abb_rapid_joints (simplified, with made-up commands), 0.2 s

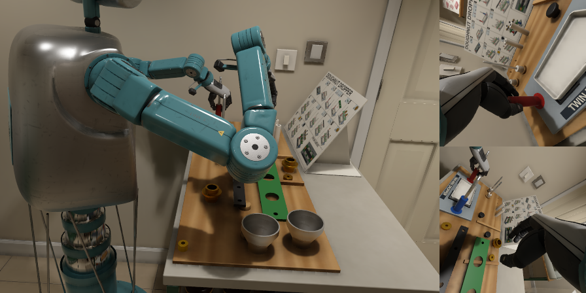R joints 64 47 -27 128 63 -99 21, 469 -223 242, 15 -10 -98, 85 52 8, 42, tips 15 18 124, 21 75 125, 4 75 125. L joints 68 39 -62 105 32 -79 18, 587 208 100, 23 39 -89, -87 50 0, 17, tips 14 -28 124, 20 -60 126, 3 -61 126. Torso joints 300. Base. Camera -124 -943 532, 49 77 -41, 86 -51 7
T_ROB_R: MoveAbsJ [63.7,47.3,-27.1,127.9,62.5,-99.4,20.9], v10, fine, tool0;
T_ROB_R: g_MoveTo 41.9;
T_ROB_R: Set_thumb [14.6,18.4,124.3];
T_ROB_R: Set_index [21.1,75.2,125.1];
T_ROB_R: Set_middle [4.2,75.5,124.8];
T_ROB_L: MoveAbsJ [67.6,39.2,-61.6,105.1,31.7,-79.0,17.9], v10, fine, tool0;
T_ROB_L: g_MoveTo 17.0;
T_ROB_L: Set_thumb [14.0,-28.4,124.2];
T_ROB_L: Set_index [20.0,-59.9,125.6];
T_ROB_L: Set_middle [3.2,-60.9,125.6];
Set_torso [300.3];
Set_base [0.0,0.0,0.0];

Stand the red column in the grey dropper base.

T_ROB_R: MoveAbsJ [66.5,43.4,-30.2,128.1,62.7,-98.6,16.2], v200, fine, tool0;
T_ROB_R: g_MoveTo 42.1;
T_ROB_R: Set_thumb [14.7,18.1,124.3];
T_ROB_R: Set_index [21.0,75.4,125.2];
T_ROB_R: Set_middle [4.2,75.7,124.9];
T_ROB_L: MoveAbsJ [67.6,39.2,-61.6,105.2,31.7,-79.0,17.9], v10, fine, tool0;
T_ROB_L: g_MoveTo 1.9;
T_ROB_L: Set_thumb [17.4,-54.5,115.2];
T_ROB_L: Set_index [20.1,-42.8,119.0];
T_ROB_L: Set_middle [4.0,-52.2,122.1];
Set_base [0.2,0.2,0.0];
